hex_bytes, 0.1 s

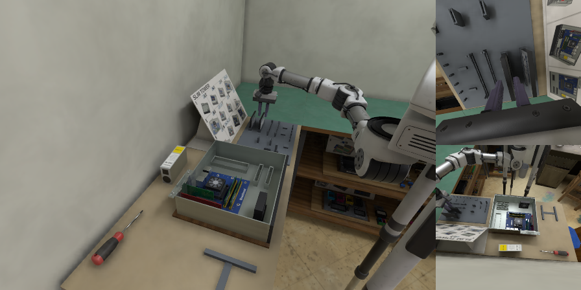R 234 540 1085, 0 100 0, -93 0 36, 22. Base. Camera 623, 0 56 83, 100 0 0

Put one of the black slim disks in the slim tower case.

8017FF846800800800CCC800800800
